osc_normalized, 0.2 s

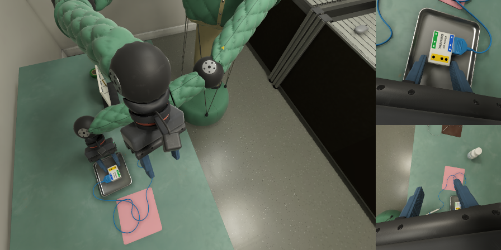R 981 82 427, 35 22 -91, 84 -51 20, 60. L 977 -197 22, 39 40 -83, 72 -69 1, 47. Camera 1072 156 830, -44 -11 -89, -31 95 3

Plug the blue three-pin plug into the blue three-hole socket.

[0.000, 0.001, 0.000, 0.000, 0.000, 0.000, -0.09, 0.000, 0.001, 0.000, 0.000, 0.000, 0.000, 0.10]
